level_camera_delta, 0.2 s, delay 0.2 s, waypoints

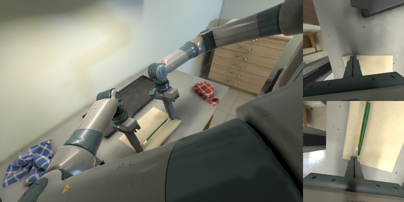R 81 581 510, 27 94 -21, -73 34 59, 2. L -82 576 323, 33 91 -26, -71 42 57, 1. Base. Camera 1378, -3 67 74, 100 5 0

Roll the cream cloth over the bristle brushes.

R498497501496500495498 L498498501497500497499 B500500500
